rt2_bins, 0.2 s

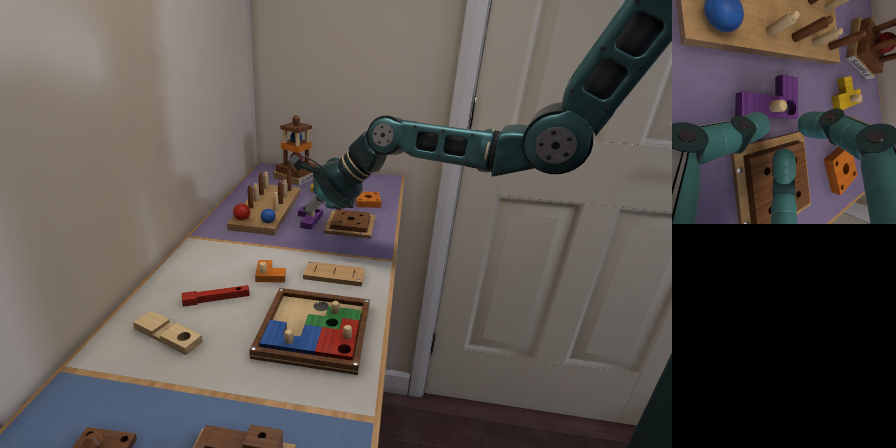R 565 227 76, 75 -11 -65, 19 -91 38, 26, tips 0 -21 152, 18 11 152, -18 11 152. Base. Camera -198 695 477, 74 -49 -45, -54 -84 4

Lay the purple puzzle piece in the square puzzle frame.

0 143 126 122 127 128 127 212 128 128 128 128 128 128 128 128 128 128 128 128
